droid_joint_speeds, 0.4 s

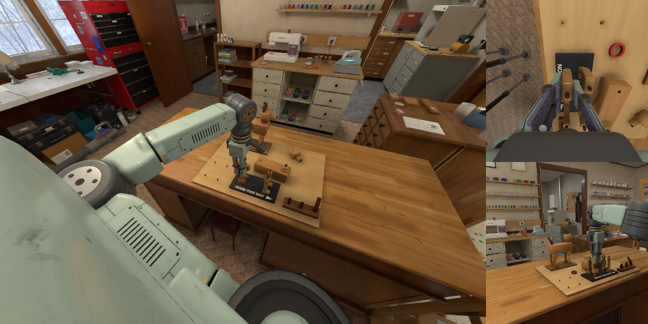R joints -97 100 82 112 78 94 63, 572 286 122, 0 0 -100, 98 18 0, 17. Torso joints 619. Base. Head 34 45. Camera 224 45 581, 59 39 -71, 56 -83 0

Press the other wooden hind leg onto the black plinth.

[-0.03, -0.05, 0.05, 0.05, 0.07, -0.07, -0.01, 1.00, 0.000, 0.000, 0.000, 0.000, 0.00, 0.00]
